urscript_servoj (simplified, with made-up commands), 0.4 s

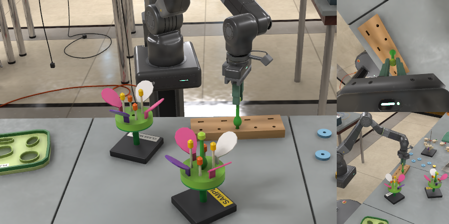R joints -24 46 67 0 67 -36, 627 177 134, 0 -1 -100, 87 -50 0, 17. Torso joints 481. Camera 1963 -106 878, -87 5 -50, 9 99 -6
servoj([-0.4140, 0.8076, 1.1632, -0.0057, 1.1708, -0.6311])
rq_move(215)
set_torso([0.481])

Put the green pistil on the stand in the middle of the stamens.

servoj([-0.3971, 0.7597, 1.1315, -0.0055, 1.2497, -0.6486])
rq_move(221)
